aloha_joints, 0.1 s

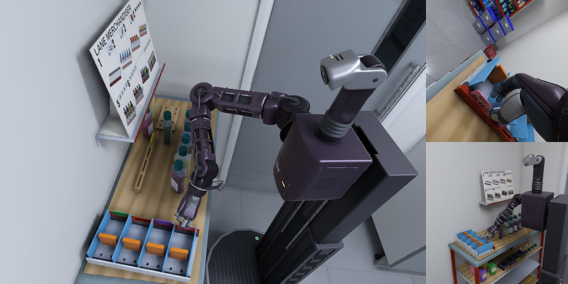R joints 78 35 -115 123 23 -43 38, 402 12 93, 30 -5 -95, 26 96 3, 20, tips 12 23 104, 20 56 105, 5 56 105, -8 34 56, -18 33 50. Torso joints 783. Base. Camera 447 432 954, -15 -66 -73, -99 10 12
[1.363, 0.604, -2.009, 2.141, 0.396, -0.755, 0.667, 0.25, 0.012, 0.023, 0.104, 0.020, 0.056, 0.105, 0.005, 0.056, 0.105, -0.008, 0.034, 0.056, -0.018, 0.033, 0.050, 0.783, 0.000, 0.000, 0.000]

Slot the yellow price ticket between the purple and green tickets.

[1.376, 0.648, -1.983, 2.178, 0.415, -0.845, 0.740, 0.26, 0.012, 0.023, 0.104, 0.020, 0.056, 0.105, 0.005, 0.056, 0.105, -0.008, 0.033, 0.055, -0.018, 0.033, 0.050, 0.783, 0.000, 0.000, 0.000]
